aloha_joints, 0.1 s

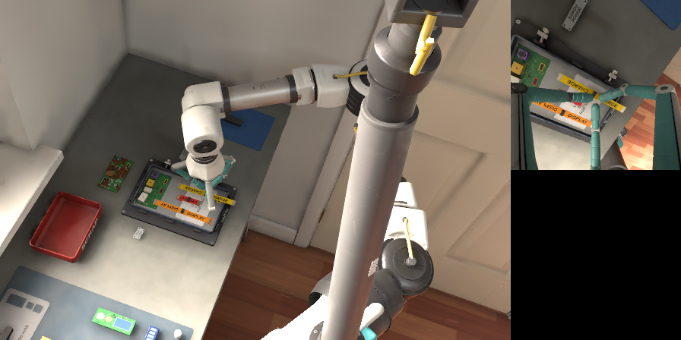R joints 112 40 -105 103 -89 87 29, 534 -143 799, 3 -13 -99, -84 -54 4, 12, tips 0 -12 167, 11 6 167, -11 6 167. Torso joints 208. Camera -29 344 2037, 37 -42 -83, -62 -77 11
[1.953, 0.704, -1.824, 1.806, -1.546, 1.515, 0.508, 0.07, 0.000, -0.012, 0.167, 0.011, 0.006, 0.167, -0.011, 0.006, 0.167, 0.208]

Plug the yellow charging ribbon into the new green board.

[1.935, 0.703, -1.835, 1.805, -1.564, 1.494, 0.505, 0.07, 0.000, -0.011, 0.167, 0.011, 0.006, 0.167, -0.011, 0.006, 0.167, 0.209]
